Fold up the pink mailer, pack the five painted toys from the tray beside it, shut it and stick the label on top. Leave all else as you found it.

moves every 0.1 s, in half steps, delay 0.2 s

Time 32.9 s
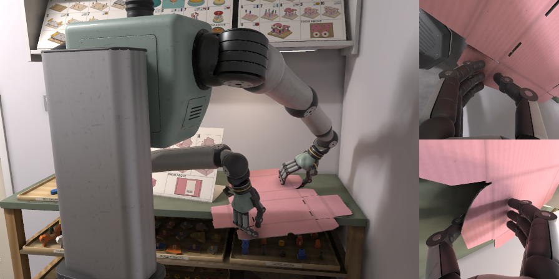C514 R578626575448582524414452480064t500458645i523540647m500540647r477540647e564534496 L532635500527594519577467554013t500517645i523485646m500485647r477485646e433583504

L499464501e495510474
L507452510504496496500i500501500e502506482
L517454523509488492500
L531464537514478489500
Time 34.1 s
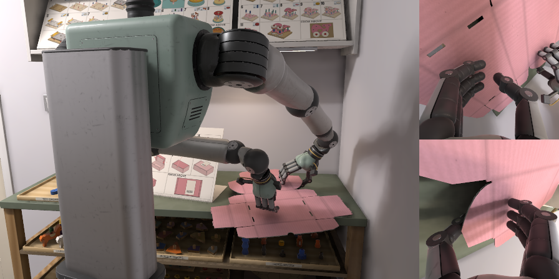C514 R578626575448582524414452480064t500458645i523540647m500540647r477540647e564534496 L552625525531577555538436567013t500517645i523485647m500485647r477485646e449567521

L503520509
L500514503
Li500497501
hold
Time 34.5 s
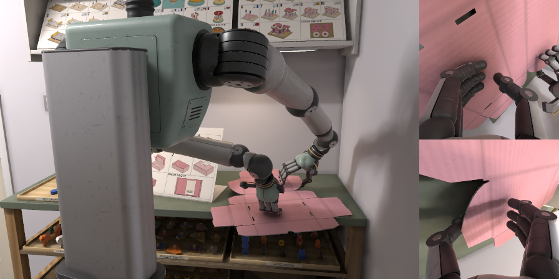C514 R578626575448582524414452480064t500458645i523540647m500540647r477540647e564534496 L554629528531577556537436567012t500517645i523488645m500487646r477486646e451565521

Rt500501500 Li500495502m500497501
Li500494502m500496501r500499501
R493488493504490496500 L496506501
R490476484511472492500 Li500493503m500496502r500498501
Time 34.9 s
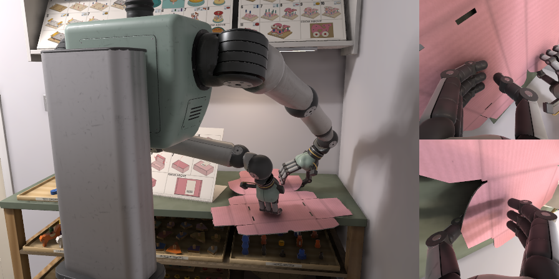C514 R578626575448582524415452479065t500458645i523540647m500540647r477540647e564534496 L554629528531577556537436567012t500517645i523488645m500487646r477486646e451565521

R489466480517458489500 Lm500495502
R487466479520456489500t500502500 Li500492503
R489466477520454489500e517460494 Li500491503m500494502r500497501
R493466476518454490500e511466497 Li500489504m500493502
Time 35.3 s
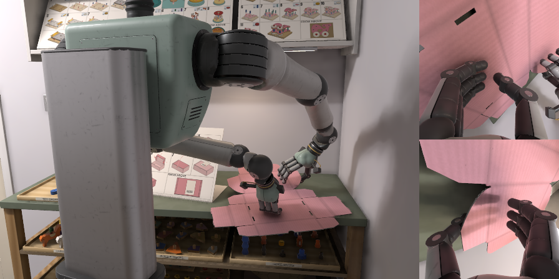C514 R577621572448583520421462453065t500457645i523540647m500540647r477540647e572522493 L553628528531577556537436567011t500517645i523489645m500488646r477486646e451565521

R496468473518456490500e516466493 Lr500497501
R502470467518456490500e517466489 Li500487505m500492503
R503470466518454490500e516464487 Li500486505m500491503r500497501
R506470463520454489500t500502499e517466483
